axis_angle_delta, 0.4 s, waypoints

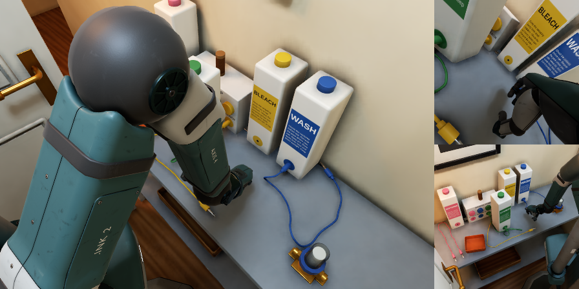R 405 249 49, -1 0 -100, 83 56 -1, 23, tips 17 21 106, 17 73 108, 7 43 74. Base. Camera 261 -94 760, 16 58 -80, 96 -27 -1

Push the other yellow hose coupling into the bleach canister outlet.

position: -0.2 0.0 0.1; rotation: 0.00 -0.63 0.77 0.2; gripper: 2.2; thumb: 0.0 0.0 0.0; index: 0.0 -0.1 0.0; middle: 0.0 0.0 0.0
base: -7.1 0.0 0.1
